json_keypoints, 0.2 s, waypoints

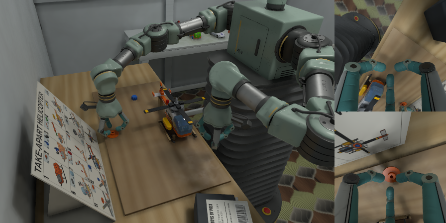R 641 -52 32, -1 0 -100, -75 -66 0, 28, tips 0 -22 133, 19 11 132, -19 11 132. L 358 228 124, 1 0 -100, 48 88 0, 22, tips 0 19 133, 17 -10 132, -16 -9 133. Base. Camera 734 745 686, -31 -75 -58, -93 37 2
{"right": {"points": [642.0, -52.0, 152.0, 659.3, -36.2, 31.9, 623.3, -68.0, 32.1], "thumb": [0.0, -22.0, 132.7], "index": [19.1, 11.1, 132.4], "middle": [-18.9, 11.0, 132.3]}, "left": {"points": [357.0, 228.4, 243.5, 368.1, 246.5, 123.6, 348.1, 209.5, 123.5], "thumb": [0.0, 18.9, 133.0], "index": [16.7, -9.7, 132.3], "middle": [-16.5, -9.2, 132.9]}, "base": [0.0, 0.0, 0.000]}

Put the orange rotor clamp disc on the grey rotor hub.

{"right": {"points": [642.1, -53.8, 151.6, 659.3, -38.1, 31.5, 623.5, -69.6, 31.7], "thumb": [0.0, -22.1, 132.6], "index": [19.1, 11.2, 132.3], "middle": [-19.0, 11.0, 132.2]}, "left": {"points": [357.6, 226.3, 244.1, 368.9, 244.6, 124.1, 348.7, 207.3, 124.1], "thumb": [0.0, 18.7, 133.0], "index": [16.7, -9.8, 132.3], "middle": [-16.4, -9.1, 133.0]}, "base": [0.1, 0.1, 0.000]}
